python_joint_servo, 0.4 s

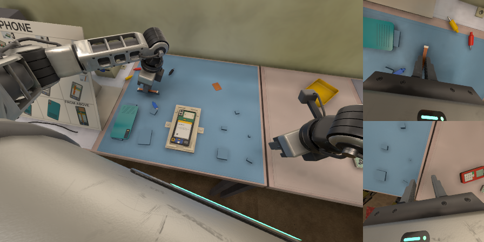R joints 63 55 -86 132 -130 80 39, 361 -167 93, 30 5 -95, 62 -77 15, 40. L joints 51 45 -67 91 -128 99 142, 442 310 29, -6 31 -95, 98 18 0, 7. Torso joints 456. Base. Head 22 60. Camera 102 25 502, 46 19 -87, 38 -93 0
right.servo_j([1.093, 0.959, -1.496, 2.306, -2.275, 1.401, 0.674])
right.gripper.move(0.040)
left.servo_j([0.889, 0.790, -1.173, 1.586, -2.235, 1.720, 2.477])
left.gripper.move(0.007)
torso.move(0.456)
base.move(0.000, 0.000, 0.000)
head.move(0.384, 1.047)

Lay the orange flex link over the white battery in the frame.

left.servo_j([0.900, 0.839, -1.166, 1.740, -2.204, 1.722, 2.382])
left.gripper.move(0.005)
head.move(0.382, 1.046)
